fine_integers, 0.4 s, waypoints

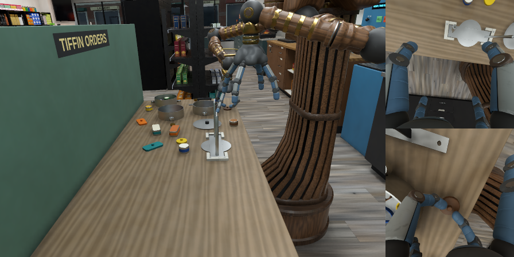R 393 -101 15, 0 0 -100, -86 51 0, 24, tips 0 -22 163, 146 0 157, 0 21 163, -146 0 158. L 377 539 278, 0 0 -100, 79 -61 0, 195, tips 0 110 179, 110 0 179, 0 -110 179, -110 0 179. Base. Camera 564 1531 537, 4 -93 -38, -100 -2 -5
39306,-10072,1487,15590,-27272,-35,2368,0,-2184,16305,14603,2,15744,16,2144,16291,-14572,2,15790,37717,53859,27784,28156,13916,-36,19540,0,10975,17883,10978,0,17881,-1,-10977,17882,-10982,2,17879,0,0,0

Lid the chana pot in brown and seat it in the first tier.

39313,-10016,1009,15596,-27287,-34,1997,0,-1868,16297,14576,2,15768,17,1843,16291,-14573,2,15806,37716,53876,27764,28155,13917,-40,19540,0,10975,17883,10978,0,17881,-1,-10977,17882,-10984,2,17879,3,-6,-4
